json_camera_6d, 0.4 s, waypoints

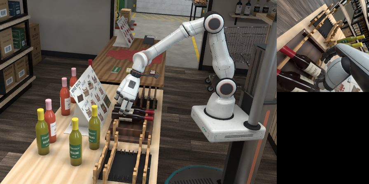R -74 84 1664, -32 66 68, -24 64 -73, 76, tips 21 18 177, 34 115 178, 9 115 178, -14 57 93, -31 56 84. Base. Camera 897, 6 -91 -41
{"arm": {"position": [-0.074, 0.084, 1.664], "rotation": [0.916, 0.399, 0.050, -0.238, 0.638, -0.732], "gripper": 0.076, "thumb": [0.021, 0.018, 0.177], "index": [0.034, 0.115, 0.178], "middle": [0.009, 0.115, 0.178], "ring": [-0.014, 0.057, 0.093], "little": [-0.031, 0.056, 0.084]}, "base": [0.000, 0.000, 0.000]}

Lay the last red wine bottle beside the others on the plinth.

{"arm": {"position": [-0.119, 0.044, 1.701], "rotation": [0.818, 0.465, -0.338, -0.523, 0.359, -0.773], "gripper": 0.076, "thumb": [0.022, 0.017, 0.177], "index": [0.034, 0.115, 0.178], "middle": [0.009, 0.115, 0.178], "ring": [-0.014, 0.057, 0.094], "little": [-0.030, 0.056, 0.085]}, "base": [0.000, 0.000, 0.000]}
